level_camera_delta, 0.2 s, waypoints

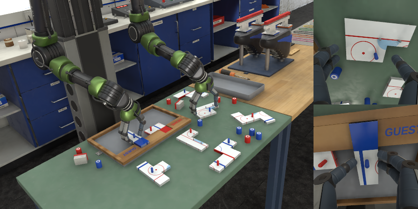R -161 655 1014, 0 100 0, -72 0 -69, 38, tips 0 -26 145, 12 30 147, -12 30 146. L 156 655 1204, 0 100 0, 91 0 42, 103, tips 0 61 145, 12 -60 147, -12 -60 147. Base. Camera 693, -5 46 89, 99 10 0

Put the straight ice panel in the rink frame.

R500508500500500500486t500520492i500482495m500482495 L500512500500500500501t500500500i500500500m500500500 B500500500
